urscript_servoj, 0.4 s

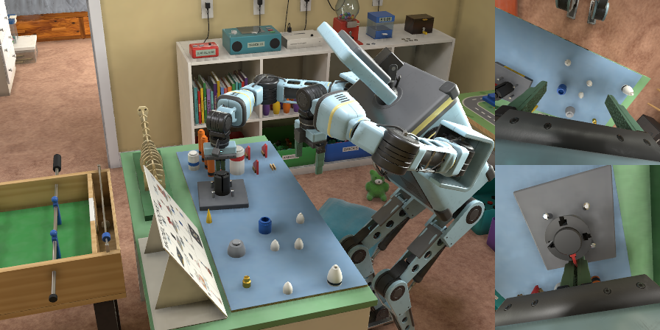R joints 126 44 -94 82 91 -87 146, 605 -298 74, 0 0 -100, 95 -31 0, 3. L joints 148 21 -86 100 -67 97 -99, 455 45 261, 0 0 -100, 0 100 0, 110. Torso joints 277. Base. Camera 1272 1357 1096, -37 -79 -48, -91 42 0
servoj([2.2021, 0.7686, -1.6356, 1.4298, 1.5911, -1.5266, 2.5412]) # right
rq_move(248) # right
servoj([2.5761, 0.3583, -1.5087, 1.7392, -1.1711, 1.6991, -1.7232]) # left
rq_move(0) # left
set_torso([0.277])
set_base([0.000, 0.000, 0.0000])

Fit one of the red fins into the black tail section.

servoj([2.2014, 0.7677, -1.6364, 1.4315, 1.5883, -1.5276, 2.5503]) # right
rq_move(204) # right
